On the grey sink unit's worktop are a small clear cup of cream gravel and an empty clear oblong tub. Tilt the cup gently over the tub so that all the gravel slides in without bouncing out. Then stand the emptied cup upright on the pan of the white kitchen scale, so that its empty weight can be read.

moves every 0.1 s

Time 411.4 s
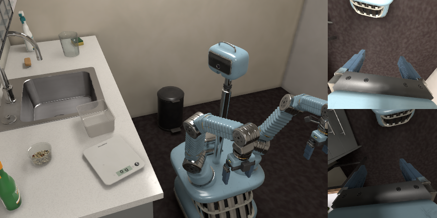C535 R572720435500600500594500534094e537698496 L667720469500600500594500534094e662700539

R500499501 L500499501
R500496501 L500496501
R500490501e501492500 L500490501e500492499
R500482501e500483500 L499482501e500483500
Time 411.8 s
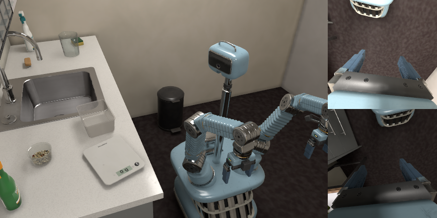C535 R572718435500600500594500534094e537698496 L668719469500600501594500534094e662699538

R500475501e501477499 L499475501e500477499
R499470500e504478497 L500470500e499478496
R499473500e503478498 L500473500e499478496
R500476501e501478499 L500476501e500478499
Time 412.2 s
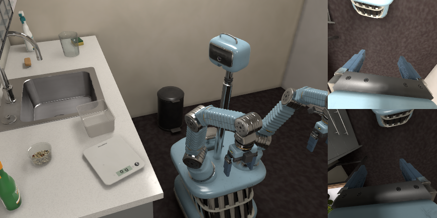C535 R572707435500600500594500534094e538689495 L668707469500600501594500534094e662690537

R500478501e500478500 L500478501e500478500
R500477501e500478500 L500477501e500478500
R499477501e500478500 L499477501e500478500
R499480501e498477501 L499480501e501478502
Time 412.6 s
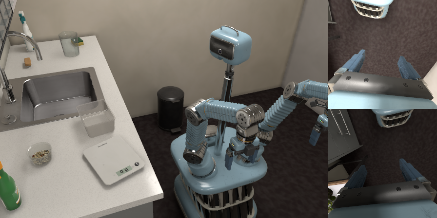C535 R572698435500600500594500534094e538680495 L667698469500600501594500534094e662681538

R499488501e497482502 L500488501e501482503
hold
hold
hold
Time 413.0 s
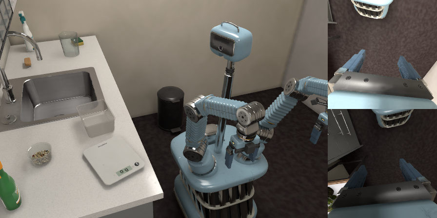C535 R572697435500600500594500534094e536675496 L668697469500600501594500534094e662677539

hold
R499497501499499500500
R492495501497496499500 L499498501
R483492501494493499500
R468489501490488499500
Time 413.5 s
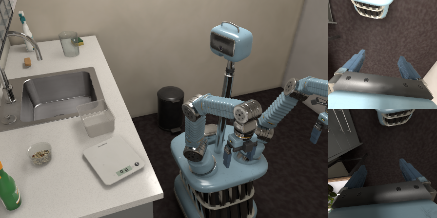C535 R569695435501600496592501538094e533675498 L668697469500600501594500534094e662677539

R456487501487484501500
R442486502485482504500
R434486503485482507500
R431487504486484510500
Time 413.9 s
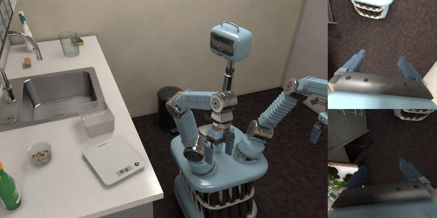C535 R548691435500597477581514558094e514677506 L667697469500600501594500534094e662677539

R429487504487485512500
R429487505490487514500
R429486505492488516500
R429486505493489517500
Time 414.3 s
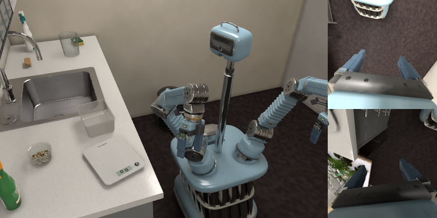C535 R519686437489592462563536568094e498683514 L667697469500600501594500534094e662677539

R429485505494489518500e483509520
R428484506496490519500e491505521
R428482506498491520500e498501521
R428483507500492521500e498501515
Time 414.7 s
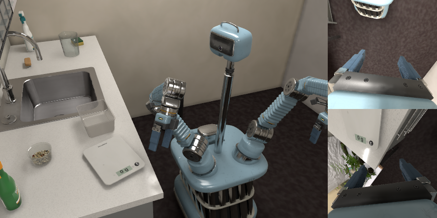C535 R490680438473584453541554573094e493686522 L667697469500600501594500534094e662677539

R428484507501493522500
R427488507503494522500
R427491507505494523500
R426495507507495524500e492506505
